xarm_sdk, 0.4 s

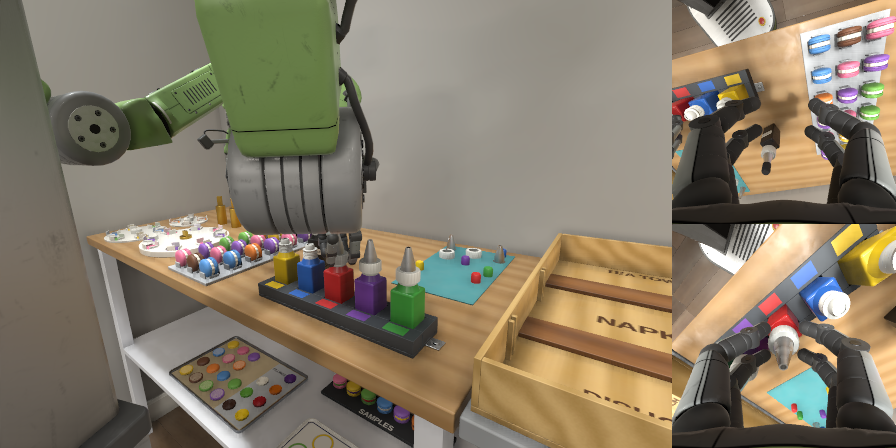R 340 -130 969, 0 0 -100, 85 53 0, 31, tips 19 -22 146, 18 25 146, -18 24 146, -18 -25 146. L 435 100 1044, 0 0 -100, 58 81 0, 52, tips 19 34 146, 18 -34 146, -18 -34 146, -18 34 146. Base. Camera -197 -318 1170, 91 32 -25, 32 -95 -4
right.set_servo_cartesian([340.5, -129.8, 969.4, 179.8, 0.1, 121.8])
right.set_gripper_position(206)
right.move_thumb(18.5, -21.8, 145.9)
right.move_index(18.4, 24.7, 146.2)
right.move_middle(-18.4, 24.2, 146.4)
right.move_ring(-18.4, -24.7, 146.4)
left.set_servo_cartesian([434.6, 99.6, 1044.5, -180.0, -0.3, 144.4])
left.set_gripper_position(353)
left.move_thumb(18.6, 34.4, 146.3)
left.move_index(18.4, -33.9, 146.5)
left.move_middle(-18.4, -34.4, 146.5)
left.move_ring(-18.4, 34.3, 146.5)
base.move(0.0, 0.0, 0.0)

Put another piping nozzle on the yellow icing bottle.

right.set_servo_cartesian([339.8, -129.8, 993.3, 179.8, 0.2, 121.8])
right.set_gripper_position(212)
right.move_thumb(18.6, -23.7, 145.9)
right.move_index(18.4, 23.7, 146.2)
right.move_middle(-18.4, 24.0, 146.0)
right.move_ring(-18.4, -24.6, 146.4)
left.set_servo_cartesian([434.4, 99.6, 1044.5, -180.0, -0.3, 144.4])
left.set_gripper_position(360)
left.move_thumb(18.6, 35.1, 146.3)
left.move_index(18.4, -34.3, 146.5)
left.move_middle(-18.4, -34.7, 146.5)
left.move_ring(-18.4, 35.4, 146.5)
base.move(0.1, 0.1, 0.0)
